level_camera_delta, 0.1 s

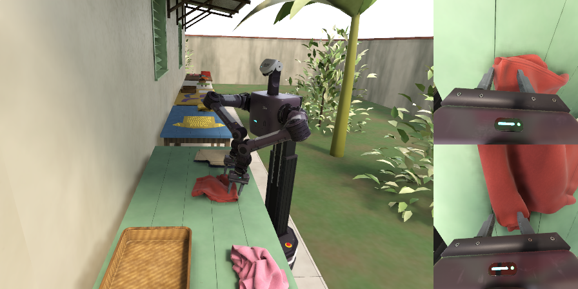R 104 774 1541, -20 98 -1, -98 -20 -6, 50. L 120 776 1326, -21 98 -1, -98 -21 -6, 50. Base. Camera 1625, 1 35 94, 100 -3 0

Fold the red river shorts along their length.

R500495500500500500500 L500495500 B500500500
